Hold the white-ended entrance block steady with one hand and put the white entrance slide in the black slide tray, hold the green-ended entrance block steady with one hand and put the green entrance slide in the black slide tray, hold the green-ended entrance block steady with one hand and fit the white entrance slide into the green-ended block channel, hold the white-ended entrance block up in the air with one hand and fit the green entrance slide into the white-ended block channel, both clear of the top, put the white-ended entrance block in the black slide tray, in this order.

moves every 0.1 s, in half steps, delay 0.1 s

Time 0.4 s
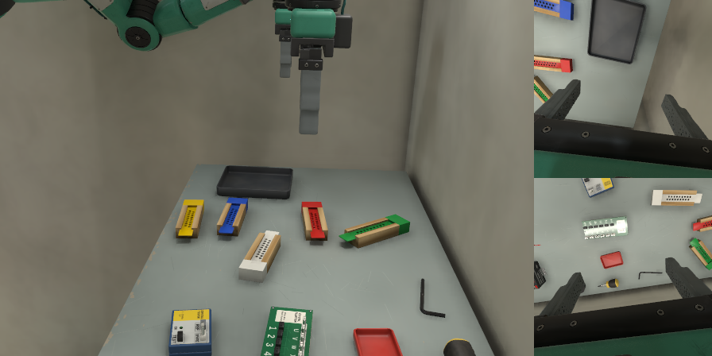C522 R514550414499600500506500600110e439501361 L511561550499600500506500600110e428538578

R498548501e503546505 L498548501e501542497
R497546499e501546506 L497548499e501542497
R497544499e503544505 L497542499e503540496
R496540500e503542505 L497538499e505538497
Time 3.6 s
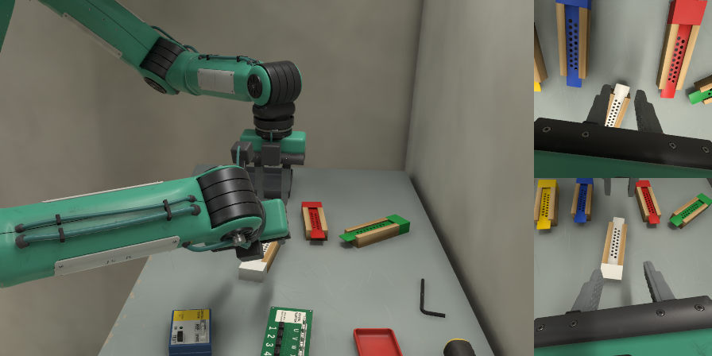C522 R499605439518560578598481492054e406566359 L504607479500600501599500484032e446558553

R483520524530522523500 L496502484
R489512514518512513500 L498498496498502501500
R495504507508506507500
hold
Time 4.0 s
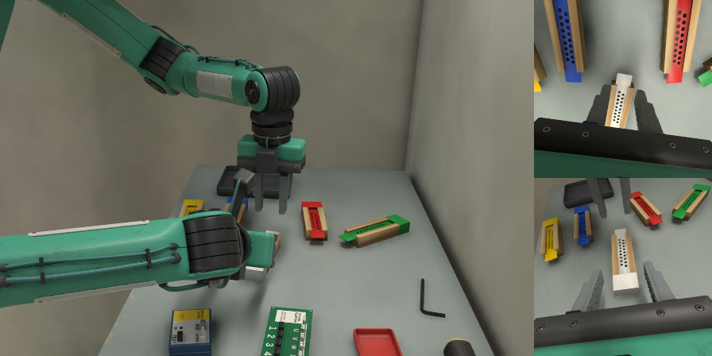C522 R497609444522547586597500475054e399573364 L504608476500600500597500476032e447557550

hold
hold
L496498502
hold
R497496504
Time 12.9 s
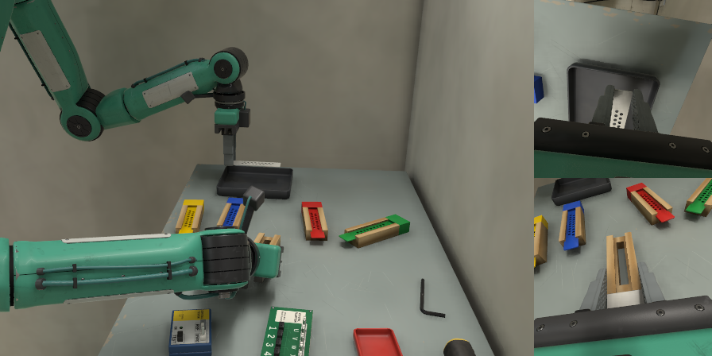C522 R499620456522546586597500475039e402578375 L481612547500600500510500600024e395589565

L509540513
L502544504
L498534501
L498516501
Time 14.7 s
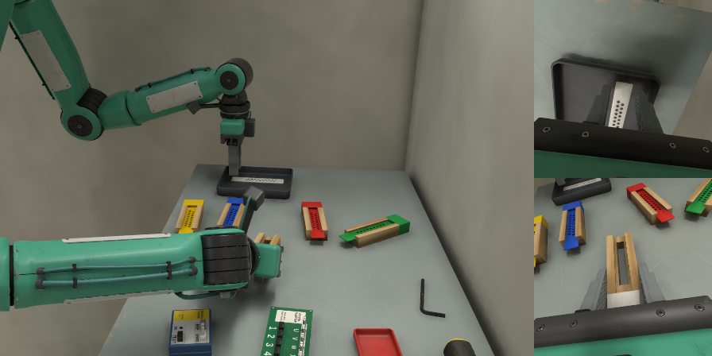C522 R499620456522546586597500475039e402578375 L484616547501600501508498600033e396589565

L567486425503482485500
L573492420504478482500
L572492418504478482521
L571490419503478480500
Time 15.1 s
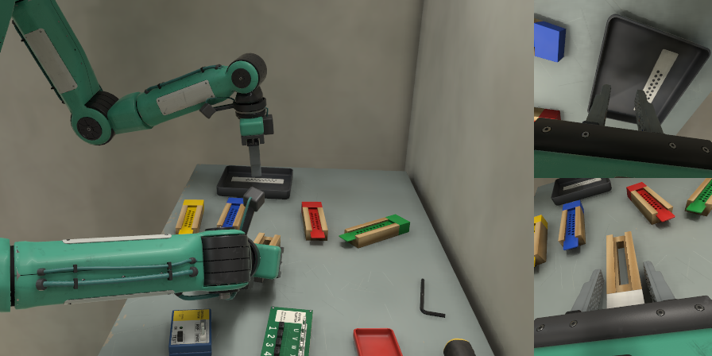C522 R499621456522546586597500475054e402578376 L498612532511599505494496600033e407587553

R497496499 L571490419503478480500
R498484496 L571492419503480480500
R496470493 L572492418503480480500
R490452485499502498500 L572490418503478480500
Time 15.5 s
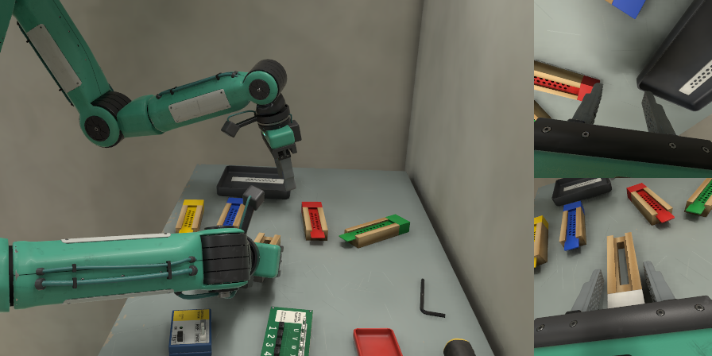C522 R499619456522546586597500475054e402578375 L514610514523597511477495597054e417583538

R478442475500504500500 L572490418503478480500
R458454463500508500500 L571490419503480480500
R439476451500512500500 L569490420503480480500
R426492444500516500500e417486435 L566490423503480483500
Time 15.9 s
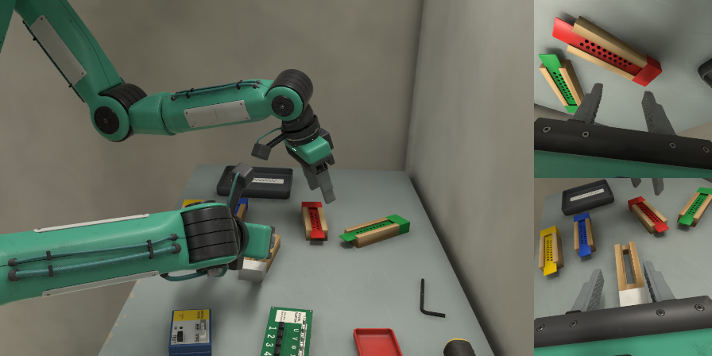C522 R495609450525547585596500472054e396576366 L531609496534592519460496592054e428574523

R420498440500516500500 L563490430503482483500
R417500439500516500500 L548492449502486486500
R418500441500518500500 L526496468500492491500
R418500441500518500500 L510498488
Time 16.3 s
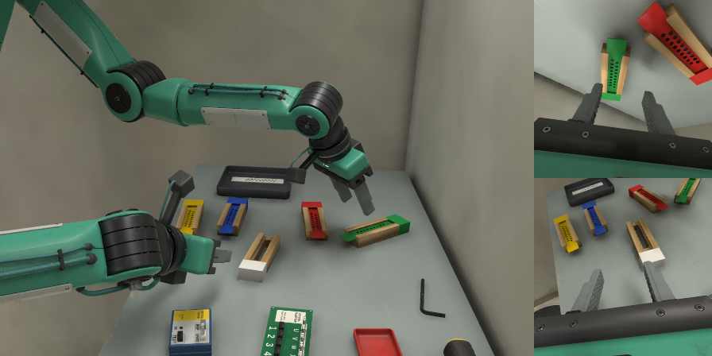C522 R478608436535547581592500460054e376571351 L545607481541587527448499585054e439560510

R418500441500516500500 L502498499499498498500
R422502444500516500500
R429502449500516500500
R447500462500512500500
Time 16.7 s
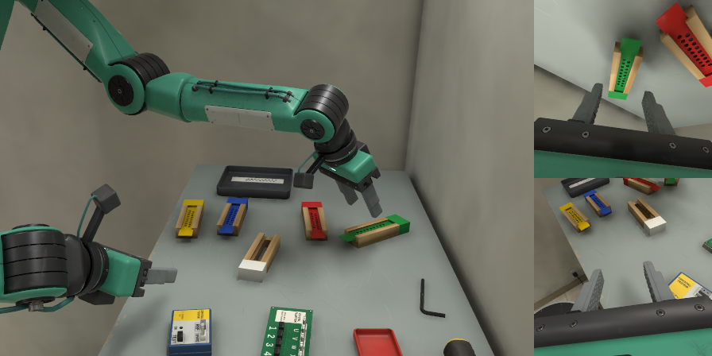C522 R460608423546548575586500448054e355561340 L546607479542586527446500584054e441557508

R468500478500506500500
R486500491
R495498498
hold
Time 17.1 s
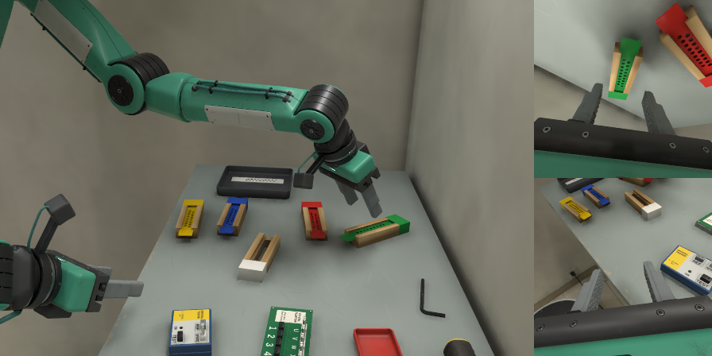C522 R452609417550548572582499443054e346555336 L546607479542586527446500584054e441557508

hold
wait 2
L497498504
L496496506
hold
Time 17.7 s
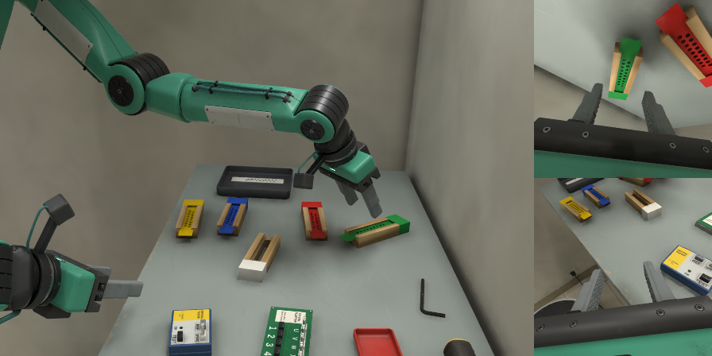C522 R452609416550548573583500444054e346555336 L546607479542586527446500584054e440558508

hold
hold
L498510501
L499524498500502500500
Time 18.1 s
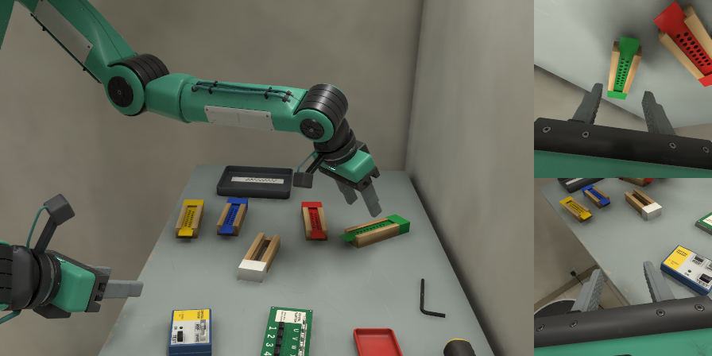C522 R452609417550548573583500444054e346555336 L546607479542586527446500584054e440558508

L499536498498502501500
L499546498
L497544499
L498534501
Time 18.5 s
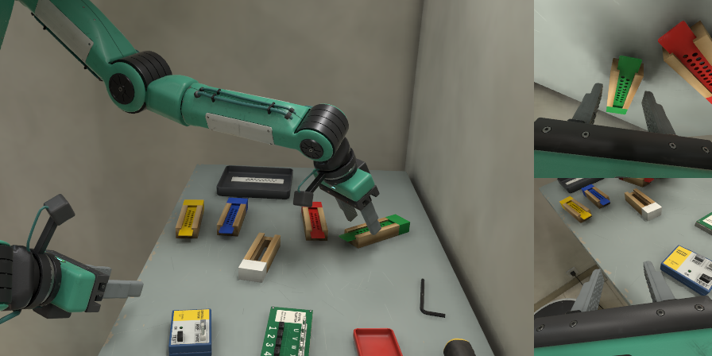C522 R452609417550548572583500444054e346555336 L546617479542587527446500584054e441556507

L498520501
L496508502
L496502502
hold
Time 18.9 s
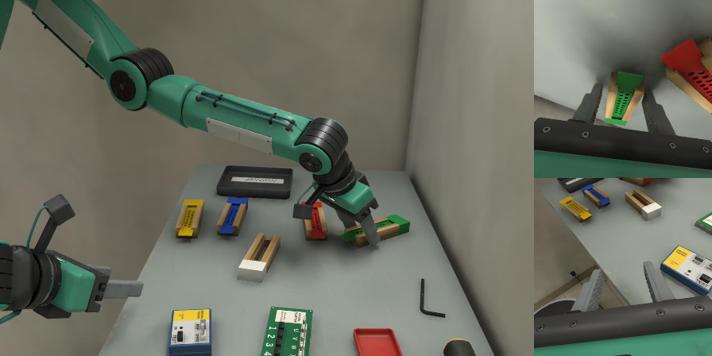C522 R452609417550548573583500444054e346555336 L546621479542587527446500584054e442555506

hold
R492498493 L496498502500500500460
R485498483502502499500 L496498502500500500460
R473498469 L496496502500500500460
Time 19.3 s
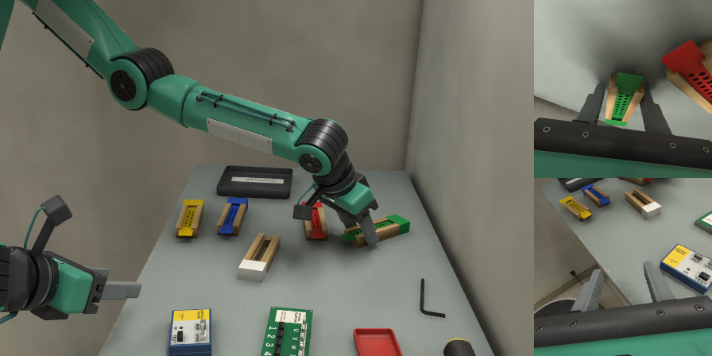C522 R451608415550547572582500443054e346554336 L546621479542587527446500584039e442555506

R467498458 L496496502500500500490
R473498465 L497496504500500500490
R482498478 L497496504500500500490
R491498491
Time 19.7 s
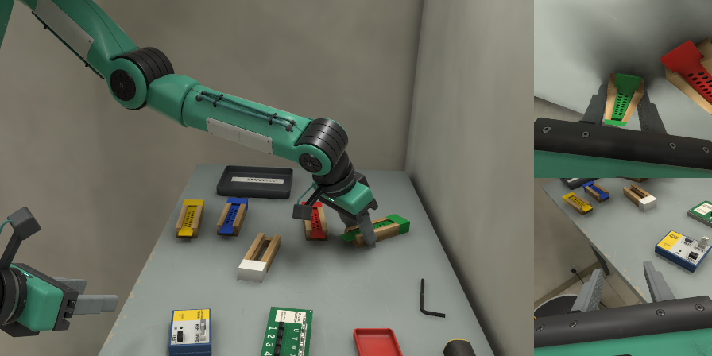C522 R446608407551547573582500443054e338550335 L546621479541587527446500584039e442555506

hold
L498486501
L496470502
L494452501500502500500
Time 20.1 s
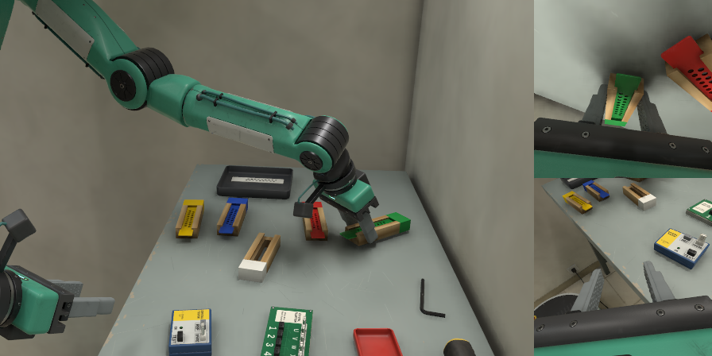C522 R445608407551547573582500443054e337549335 L547619478542587527447500585039e442555506

L488440499501508502500
L475448490503522510500
L457470482505536518500
L441488472506552524500
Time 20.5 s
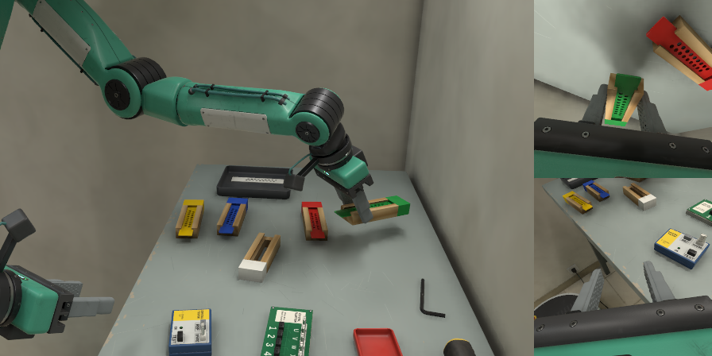C522 R445608407551547573582500443054e337549335 L543609476540589523458496590039e439560508

L429498467506562529500
L425504464504568529500e479526515
L424504462502570526500e481522516
L423504463501570524500e480522515
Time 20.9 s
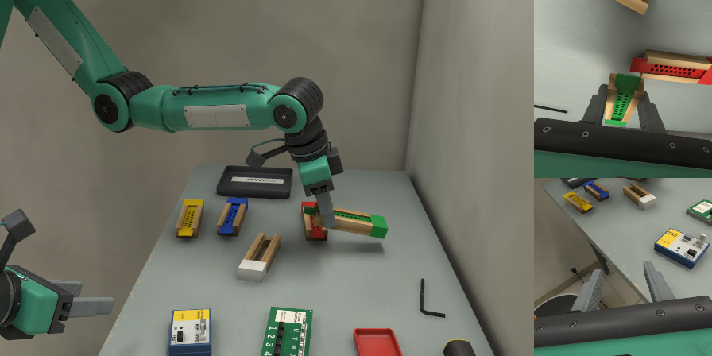C522 R445608407551547573582500443054e337549335 L527609468529595509506489599039e433567511

L423504463498572521500
L424506462495572521500
L424502462493572517500
L423502463489572514500
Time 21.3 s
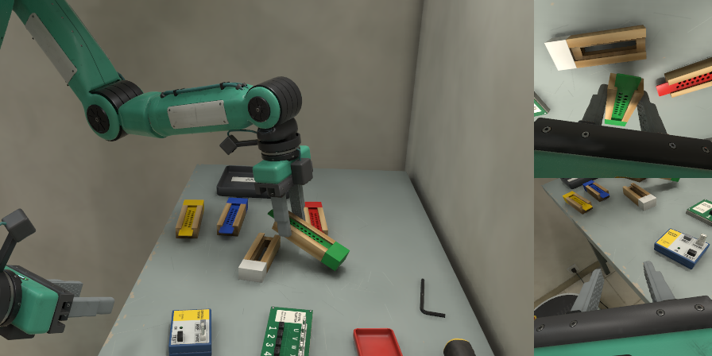C522 R445608407551547573582500443054e337549335 L511610460514599495558496581039e428572514

L423502463489572513500
L424502462485574510500
L424502462481574507500
L423502463478572505500
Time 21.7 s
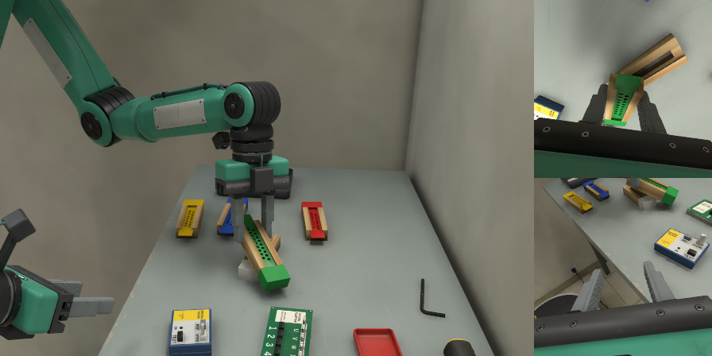C522 R445608407551547573582500443054e337549335 L494610451499598481592508537039e424576518

L423500463477570503500
L423502463475570499500
L425500464471568497500
L428500465471564497500
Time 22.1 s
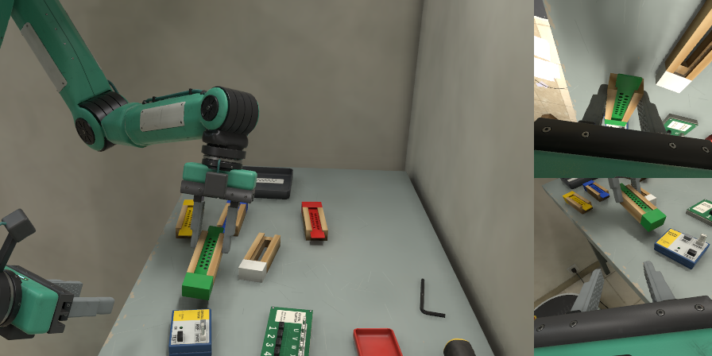C522 R445608407551547573582500443054e337549335 L477611443485593468598510483039e419580521

L434500468471558497500
L451500478479544498500
L469498487487528500500
L486498494494512501500
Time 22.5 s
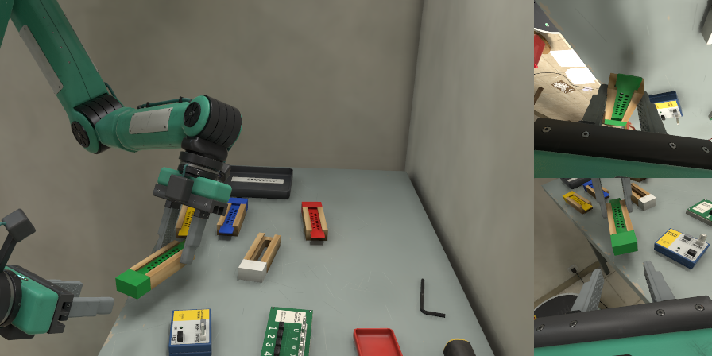C522 R445608407551547573582500443054e337549335 L465611436473587460584501446039e416582524

hold
hold
hold
L499510503
L499524503
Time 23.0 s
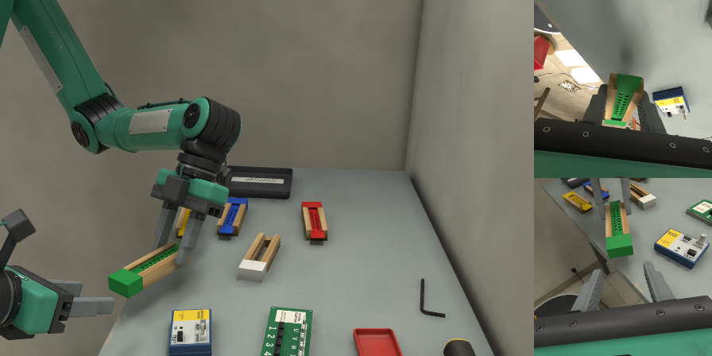C522 R445608407551547573582500443054e337549335 L464611436471587459582501443039e416582524

L499540503499500498500e489504497
L499546503
L499536503
L499518503
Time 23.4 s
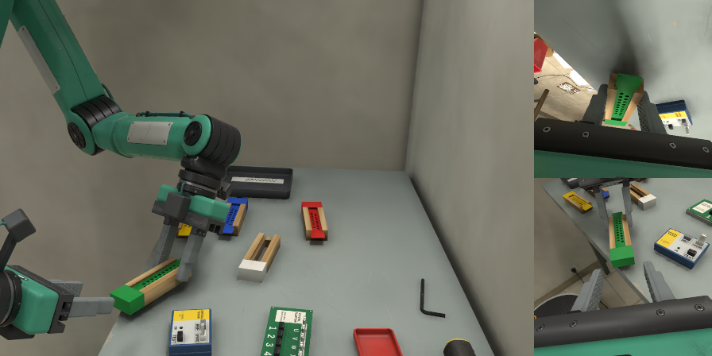C522 R445608407551547573582500443054e337549335 L464619436471587459582500443039e414583524

L499506503
hold
hold
R503500510 L499502503500502500515
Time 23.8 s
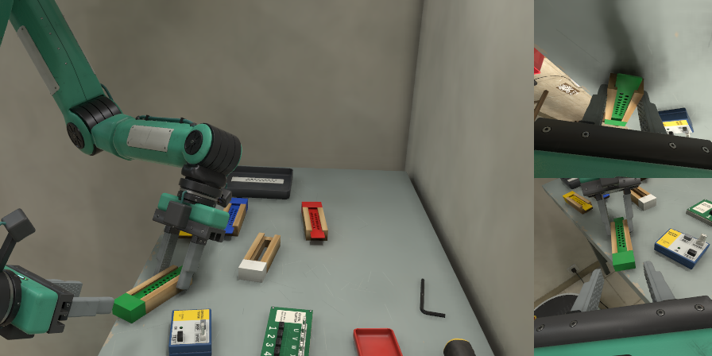C522 R445608407551547573582500443054e337549335 L464621436472587459582500443039e414583524

R511502521
R522504534
R528506546500498500500
R531508552
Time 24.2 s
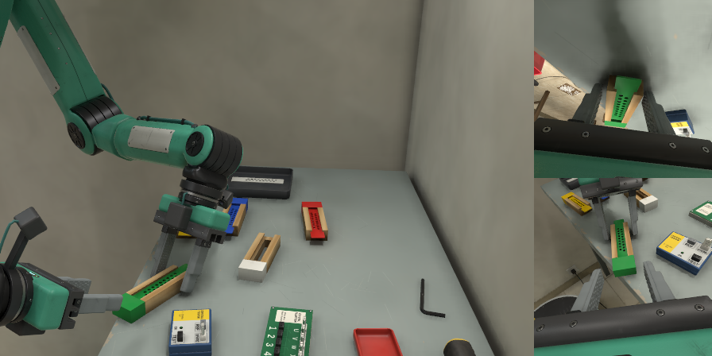C522 R448609411551547573582500443054e340552335 L465622436471587459582500443054e414583524

R531510552
R527518549 L501496506506498495500
R526524545 L506496512514498488500
R521530536500498500500 L511494521528500481500
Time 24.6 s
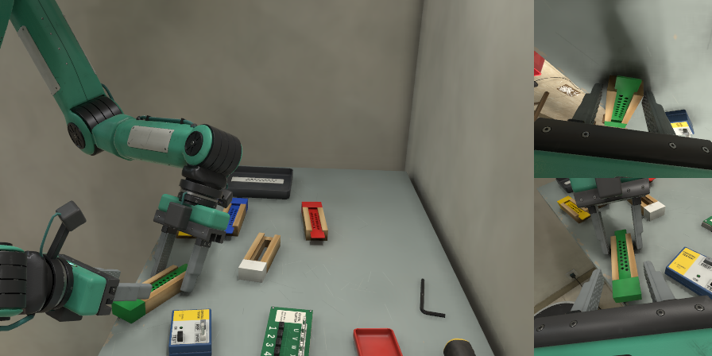C522 R455613421550547573583500444054e349560340 L465622436473588461582500443054e414583524

R515532526 L516492528540500473500
R508522516 L519488528541500470500
R503510510498500501460 L516488528538500474500
R500502504498500501460 L511490521528498481500
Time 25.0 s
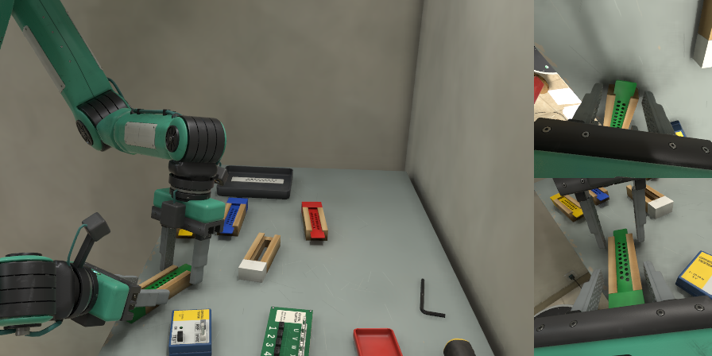C522 R459619427549546574583500444054e353567346 L468621442490598485582500443054e419580524

R499500503500500500460 L507494514516498487500
R498500501500500500490 L502496508506500495500
R498500501500500500490
R498500501500500500490
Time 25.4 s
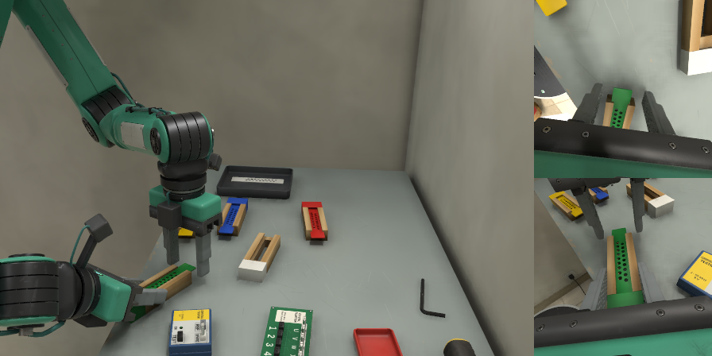C522 R459620428549547573583500444039e354567346 L470619445500600500583500444054e422578524

hold
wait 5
L498500501
hold
hold
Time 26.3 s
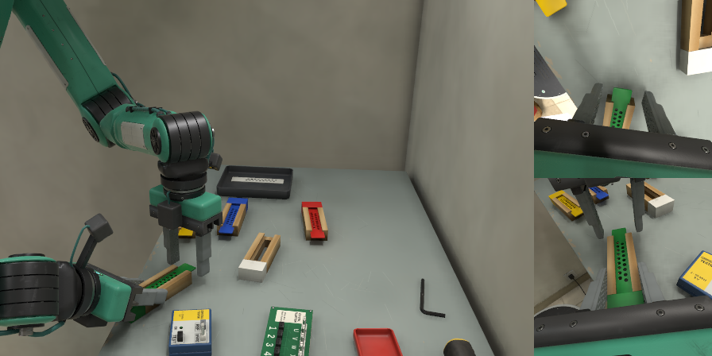C522 R459620428549547573583500444039e354567346 L470619445500600500583500444054e422578524

hold
L498498501500500500460
L498498501500500500460
L499498503500500500460
L499498503500500500475
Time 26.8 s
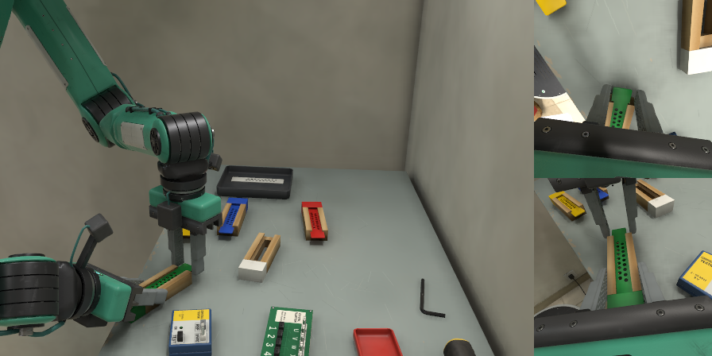C522 R459620428549547573583500444039e354567346 L470619444500600500583500444024e422578523

hold
hold
L503498505
L507498514
R496502502 L516498528
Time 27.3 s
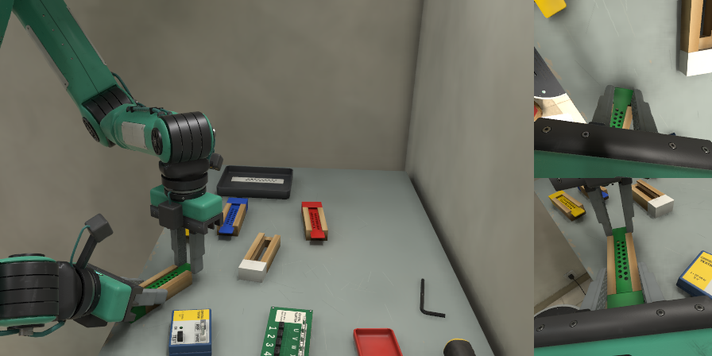C522 R459620428549547573583500444039e354567346 L471619445500600500582500443024e422578524

L525498539
L529498548
L533498551
L534498552
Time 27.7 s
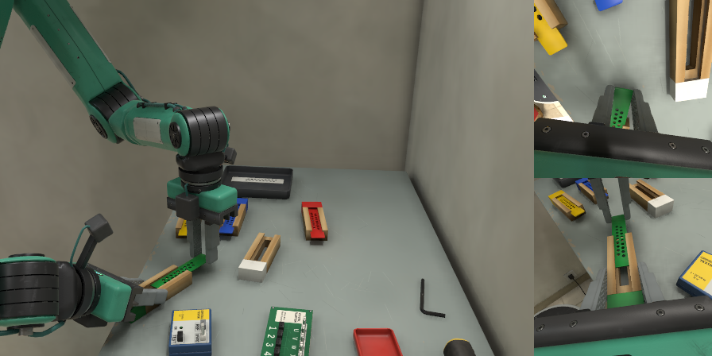C522 R459620428549547573583500444039e354567346 L477619454500600500583500444024e424578529

L531498552
L529498548
L525496539
L516482528
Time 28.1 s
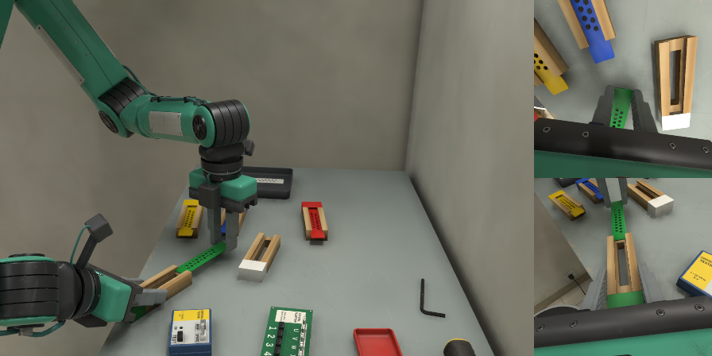C522 R459620428549547573583500444039e354567346 L484619465500600500583500444024e427577537

L507460514e508494503
L500452522502486499500
L494466546502462499500
L494482571500442500500
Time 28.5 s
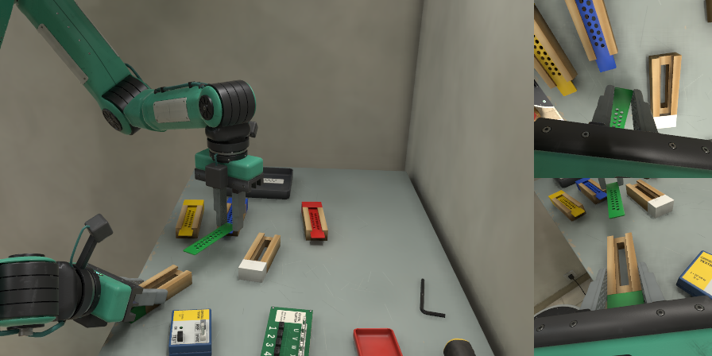C522 R459620428549547573583500444039e354567346 L486612470501600500587500451024e428576539

L494494584498430501500
L495500590500424500500
L493500591500422500500
L493498591501424502500
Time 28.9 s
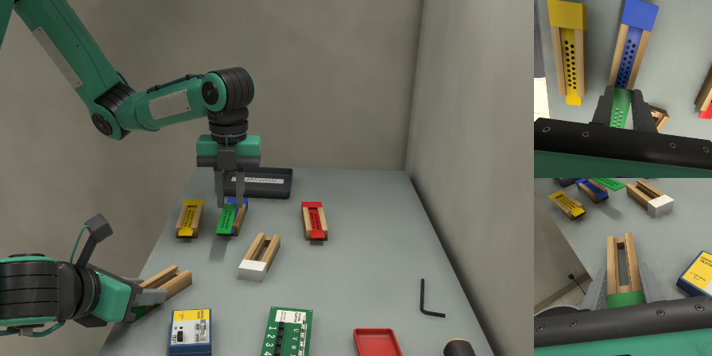C522 R459620428549547573583500444039e354567346 L485610488501600500600499503024e419582547

L495500590501424502500e455522512
L495500590502424499500
L492500590502424499500
L493500591500424500500
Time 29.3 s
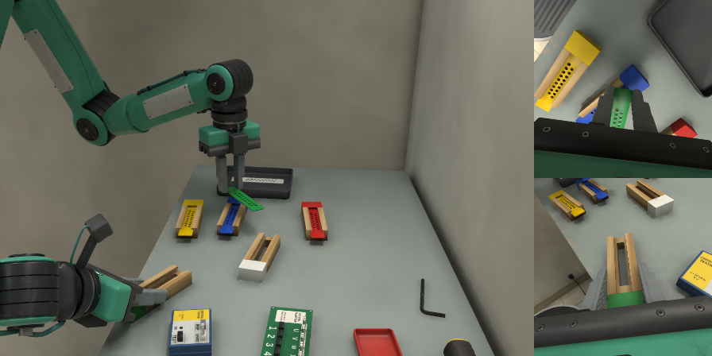C522 R459620428549547573583500444039e354567346 L483610508500600500581500558024e408587551

L495500590500424500500
L494500589502424499500
L494500584502428499500
L495500570500442500500e487504509
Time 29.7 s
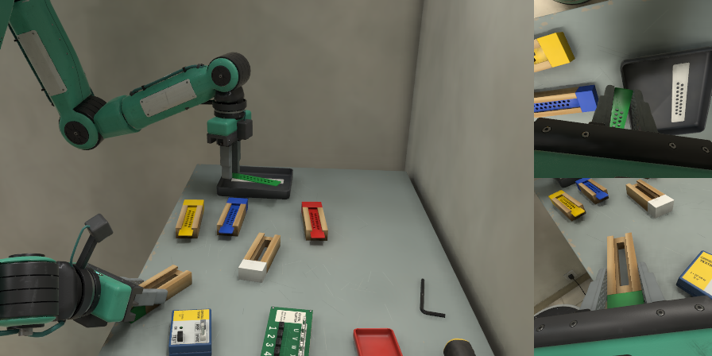C522 R459620428549547573583500444039e354567346 L482611528500600500535500594024e400590552

L497498547500460500500e495500516
L498498526500478500500e501498511
hold
L499500503
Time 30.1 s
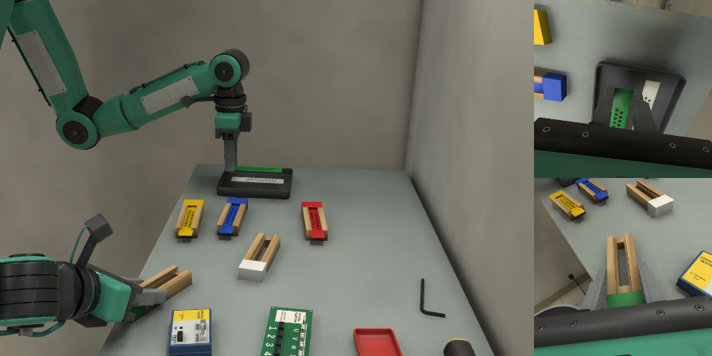C522 R459620428549547573583500444039e354567346 L482611536500600500509500600024e397590554

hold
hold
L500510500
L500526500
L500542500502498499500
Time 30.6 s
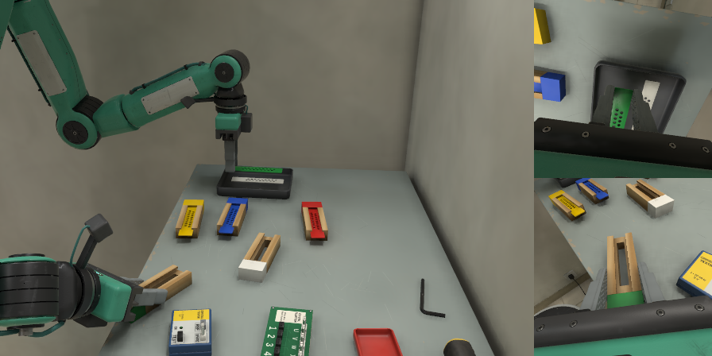C522 R459620428549547573583500444039e354567346 L482612537500600500510500600024e397591554

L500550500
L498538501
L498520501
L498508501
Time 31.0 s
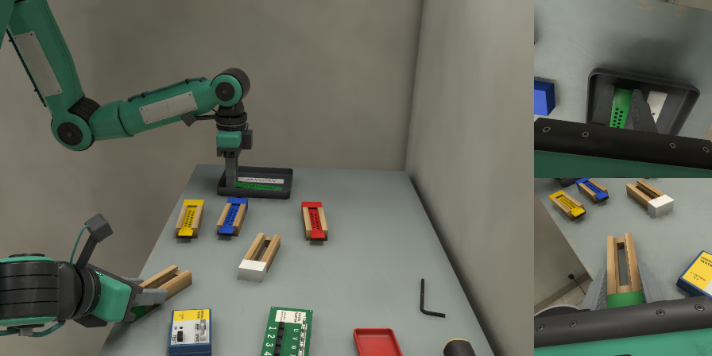C522 R459620428549547573583500444039e354567346 L482621536501600501509499600024e394591554

hold
hold
L498500501499500503510
L498500501499500503509
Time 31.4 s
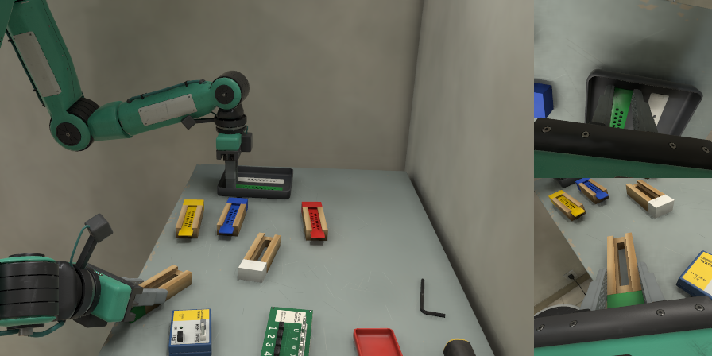C522 R459620428549547573583500444039e354567346 L482622536501600501509499600024e394591554

hold
hold
L498496501
L499480503
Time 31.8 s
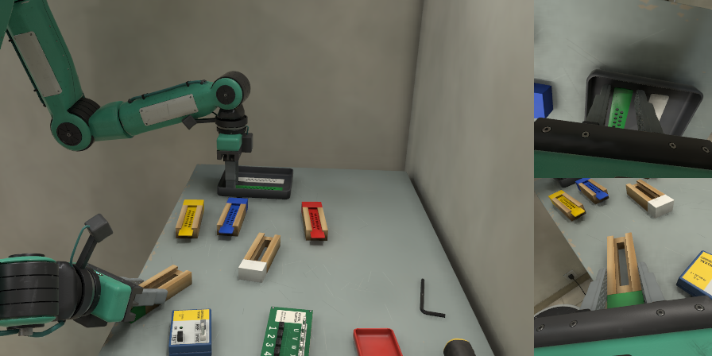C522 R459620428549547573583500444039e354567346 L482622536500600501509499600033e394591554

L500464509
L501458533
L502460557
L503470559
